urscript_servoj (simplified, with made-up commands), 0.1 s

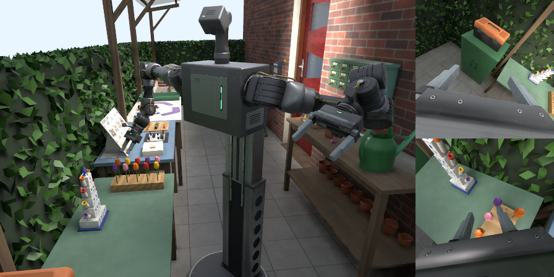R joints 57 101 -139 106 32 0 -104, 240 -615 259, 66 5 -75, 7 -100 -1, 50. L joints 110 136 -66 138 -65 27 -80, 251 524 618, 81 -23 -54, -21 -97 10, 110. Torso joints 931. Base. Camera 900 811 890, -64 -68 -35, -72 69 -2
right: servoj([0.9941, 1.7592, -2.4202, 1.8518, 0.5545, -0.0060, -1.8189])
right: rq_move(138)
left: servoj([1.9128, 2.3674, -1.1542, 2.4172, -1.1407, 0.4652, -1.3918])
left: rq_move(0)
set_torso([0.931])
set_base([0.000, 0.000, 0.0000])

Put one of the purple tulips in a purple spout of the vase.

right: servoj([0.8215, 1.6444, -2.5927, 1.9014, 0.9535, -0.1863, -1.7715])
left: servoj([1.9166, 2.3695, -1.1632, 2.4187, -1.1399, 0.4605, -1.3961])
set_torso([0.933])
set_base([0.000, 0.000, -0.0004])
